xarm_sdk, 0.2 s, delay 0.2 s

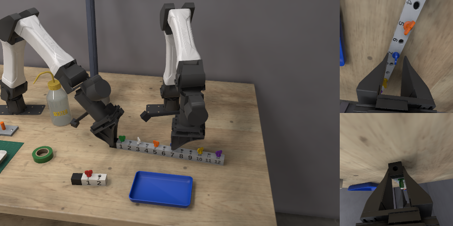R 278 94 20, 15 59 -79, -97 25 0, 25. L 325 299 44, 1 0 -100, -99 10 0, 31. Camera 1117 256 710, -82 3 -57, 3 100 1
right.set_servo_cartesian([278.2, 94.3, 19.6, -179.9, 37.9, -104.2])
right.set_gripper_position(280)
left.set_servo_cartesian([325.0, 298.7, 44.4, -179.7, 0.1, -95.9])
left.set_gripper_position(355)

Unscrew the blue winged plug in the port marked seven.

right.set_servo_cartesian([278.0, 94.6, 19.7, -179.9, 37.9, -104.1])
right.set_gripper_position(163)
left.set_servo_cartesian([326.6, 299.3, 45.5, -179.5, 0.6, -144.9])
left.set_gripper_position(368)
